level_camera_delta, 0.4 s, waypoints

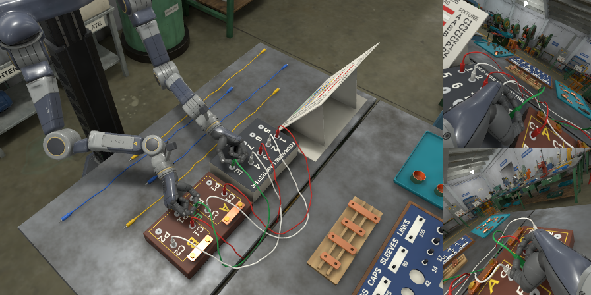R -78 971 537, 83 47 -31, -35 0 -94, 1, tips 18 35 106, 19 57 107, 6 45 63, -10 43 55, -22 42 50. L 34 946 679, 7 46 -88, -100 0 -7, 1, tips 18 -35 106, 19 -57 107, 6 -45 62, -10 -44 55, -22 -42 50. Base. Camera 1058, 0 78 62, 100 1 0

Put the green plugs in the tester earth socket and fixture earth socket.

R500504500494498503499t501508497i501492495m500500500r500500500l500500500 L498504499501501497499t500493497i502508495m500500500r500500500l500500500 B500500500
